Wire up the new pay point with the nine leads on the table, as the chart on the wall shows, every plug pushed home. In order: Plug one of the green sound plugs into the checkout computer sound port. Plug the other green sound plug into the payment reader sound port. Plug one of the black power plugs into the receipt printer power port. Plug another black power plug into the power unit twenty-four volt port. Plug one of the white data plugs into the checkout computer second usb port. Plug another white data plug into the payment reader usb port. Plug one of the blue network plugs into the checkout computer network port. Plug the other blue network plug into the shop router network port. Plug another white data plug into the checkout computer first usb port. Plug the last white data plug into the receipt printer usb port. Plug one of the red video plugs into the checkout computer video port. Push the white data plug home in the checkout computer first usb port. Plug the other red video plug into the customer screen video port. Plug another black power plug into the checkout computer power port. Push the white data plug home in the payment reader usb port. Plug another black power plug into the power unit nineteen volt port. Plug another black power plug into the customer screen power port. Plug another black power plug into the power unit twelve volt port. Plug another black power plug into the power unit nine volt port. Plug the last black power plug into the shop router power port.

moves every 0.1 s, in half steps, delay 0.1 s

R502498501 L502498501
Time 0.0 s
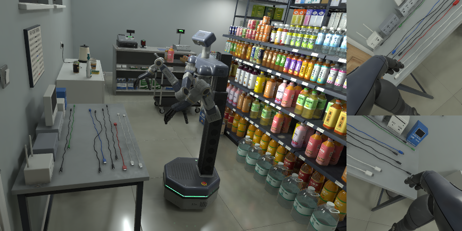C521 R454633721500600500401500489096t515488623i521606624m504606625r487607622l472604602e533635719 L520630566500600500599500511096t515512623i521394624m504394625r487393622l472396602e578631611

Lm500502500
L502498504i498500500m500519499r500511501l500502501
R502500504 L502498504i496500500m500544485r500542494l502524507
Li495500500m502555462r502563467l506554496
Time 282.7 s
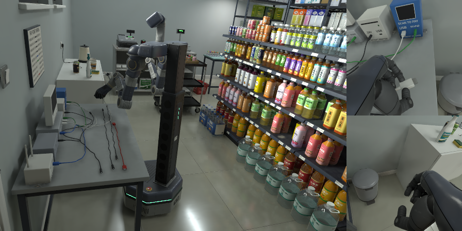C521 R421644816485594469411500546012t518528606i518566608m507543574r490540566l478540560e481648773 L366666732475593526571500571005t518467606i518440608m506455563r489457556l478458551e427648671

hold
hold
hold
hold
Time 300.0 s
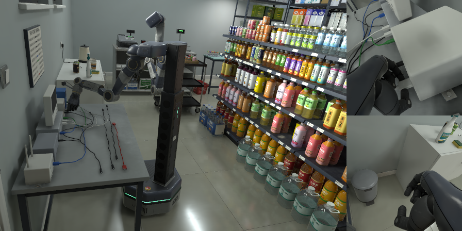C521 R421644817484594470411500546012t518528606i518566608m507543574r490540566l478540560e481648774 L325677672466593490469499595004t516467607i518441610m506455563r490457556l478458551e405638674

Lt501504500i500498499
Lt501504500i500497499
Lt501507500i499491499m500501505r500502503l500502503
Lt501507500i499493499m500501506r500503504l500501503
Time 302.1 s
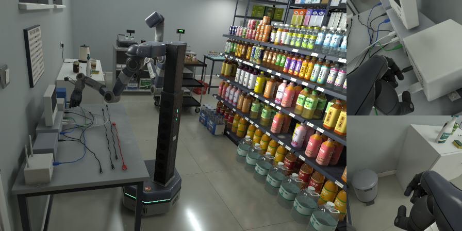C521 R420644816484594470411500546012t518528606i518566608m507543574r490540566l478540560e481648773 L331668674465593492472498596013t517473607i517432608m506456574r490460566l478461559e409641671

L522484511500530500500
L516488509500534500500
L514488508500536500500
L516488509499536502500
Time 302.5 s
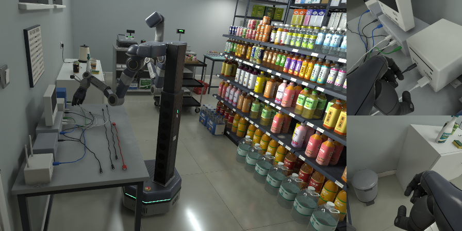C521 R420644816484594470411500546012t518528606i518566608m507543574r490540566l478540560e481648773 L335664677464593500495498600014t517473607i517432608m506456574r490460566l478461559e417645669

L516488509499536502500
L516488509500536500500
L514486508500536500500
L514486508499536502500
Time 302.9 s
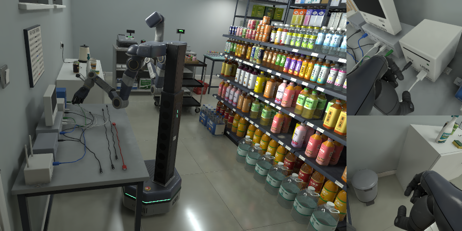C521 R420644816484594470411500546012t518528606i518566608m507543574r490540566l478540560e481648774 L339662679466593509523499597014t517473607i517432608m506456574r490460566l478461559e425648666

L514488508499536502500
L516488509500536500500
L516488509500536500500
L514488508500536500500
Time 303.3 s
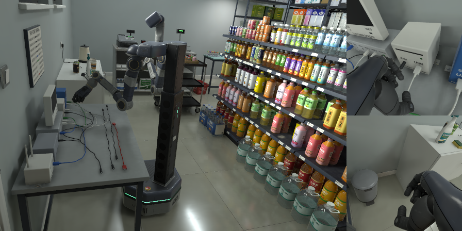C521 R420644816484594470411500546012t518528606i518566608m507543574r490540566l478540560e481648774 L342659682469593518549499587014t517473607i517432608m506456574r490460566l478461559e434649665

L514488508500536500500
L514486508500534500500
L513486509499534502500
L513488509499536502500
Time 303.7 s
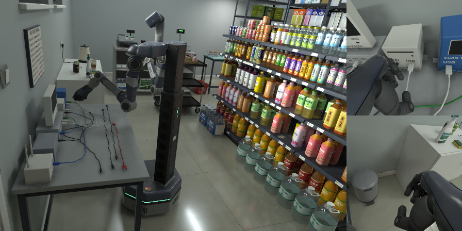C521 R420644816484594470411500546012t518528606i518566608m507543574r490540566l478540560e481648774 L345656684475594525570500571014t517473607i517432608m506456574r490460566l478461559e440650665

L515488511500536500500
L516488509500536500500
L514488508500536500500
L514488508500536500500
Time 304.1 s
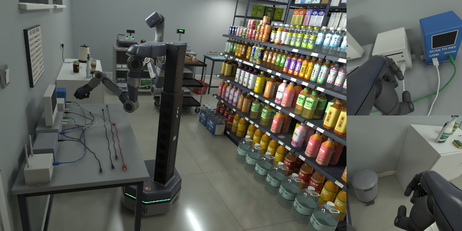C521 R420644816484594470411500546012t518528606i518566608m507543574r490540566l478540560e481648774 L348654687482594530587500549014t517473607i517432608m506456574r490460566l478461559e443650665

L513488509500536500500
L513486509500536500500
L513486509500536500500
L513488509500536500500
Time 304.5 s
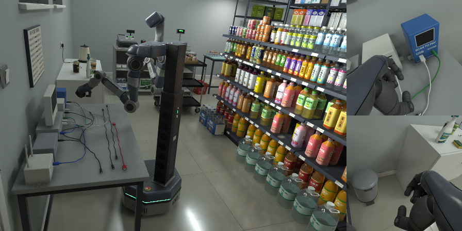C521 R420644816484594470411500546012t518528606i518566608m507543574r490540566l478540560e481648774 L351651689491594534597500524014t517473607i517432608m506456574r490460566l478461559e442650665

L515488511500536500500
L515488511500536500500
L513488509500536500500
L513488509500536500500
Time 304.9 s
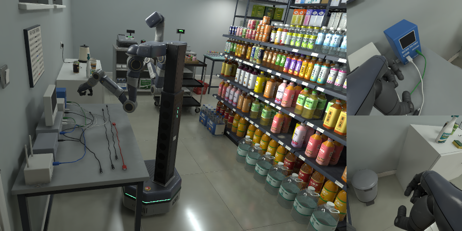C521 R420644816484594470411500546012t518528606i518566608m507543574r490540566l478540560e481648774 L354649692501594534600500496014t517473607i517432608m506456574r490460566l478461559e439650664

L515486511500536500500
L513486512500536500500e470494481
L513488512501536498500
L513488509501536498500
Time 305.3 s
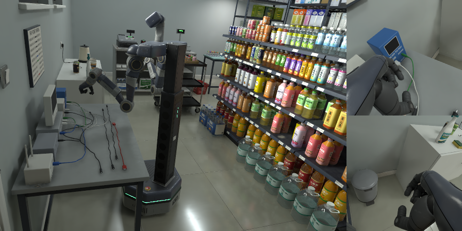C521 R420644816484594470411500546012t518528606i518566608m507543574r490540566l478540560e481648774 L357646694510594532595501469014t517473607i517432608m506456574r490460566l478461559e433649661

L510490507500528500500
L505494504
hold
L503498500
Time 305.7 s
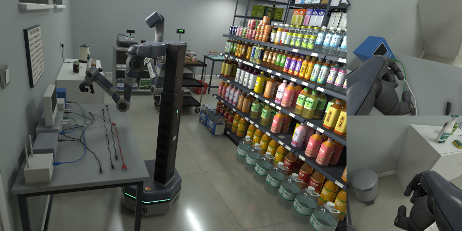C521 R420644816484594470411500546012t518528606i518566608m507543574r490540566l478540560e481648773 L358645696516594530589500454014t517473607i517432608m506456574r490460566l478461559e430648660

hold
B500500502
B500502506
B499504513
B498506520
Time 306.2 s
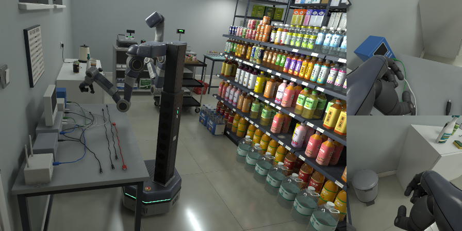C521 R419644815485594469411500545012t518528606i518566608m507543574r490540566l478540560e479648773 L359645694515594531590500455014t517473607i517432608m506456574r490460566l478461559e430648658

B497508526
B497510532
B497512539
B496514546
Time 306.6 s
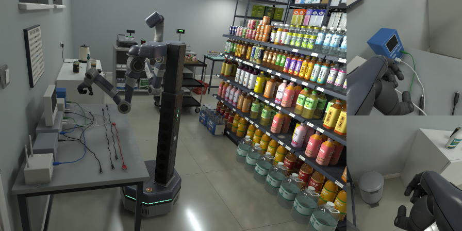C521 R409644805487594468407500537012t518528606i518566608m507543574r490540566l478540560e472648767 L360645678512594532593500463014t517473607i517432608m506456574r490460566l478461559e435648648

B495516551
B495517556
B494518561
B494520565
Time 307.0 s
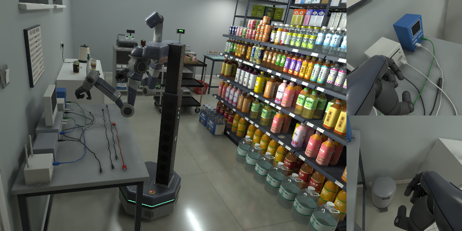C521 R393644784493594467402500522012t518528606i518566608m507543574r490540566l478540560e461648756 L364645651507594534598500479014t517473607i517432608m506456574r490460566l478461559e444648633

B493521569
B493522573
B492523577
B492524579
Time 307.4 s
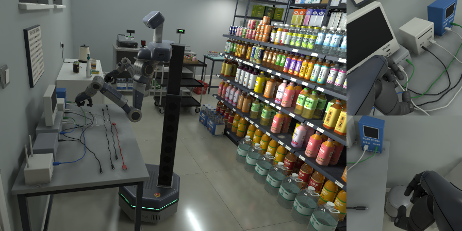C521 R377644752500594466400500500012t518528606i518566608m507543574r490540566l478540560e449648739 L378645616500594534600500501014t517473607i517432608m506456574r490460566l478461559e460648615

B492524581
B492525582
B491525583
B491525584
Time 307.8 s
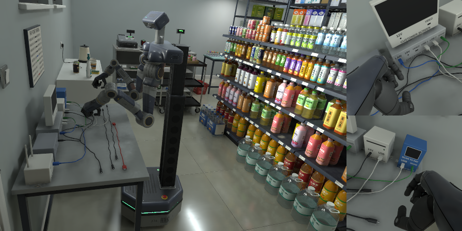C521 R368644712509594467403500475012t518528606i518566608m507543574r490540566l478540560e441648717 L402645580491594533597500525014t517473607i517432608m506456574r490460566l478461559e482648600

B492525584
B492525583
B492525581
B492524580
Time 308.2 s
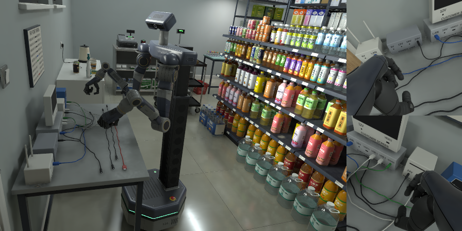C521 R369644670517594470413500452012t518528606i518566608m507543574r490540566l478540560e438648693 L436645551483594530587500549014t517473607i517432608m506456574r490460566l478461559e508648590

B492523577
B492522574
B493522571
B494520567
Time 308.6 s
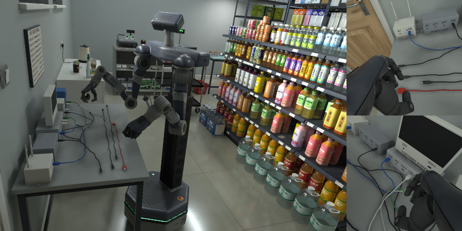C521 R380644633523594475426500433012t518528606i518566608m507543574r490540566l478540560e441648672 L472645533477594525573500568014t517473607i517432608m506456574r490460566l478461559e533648588

B494519563
B494518558
B495516553
B496514547
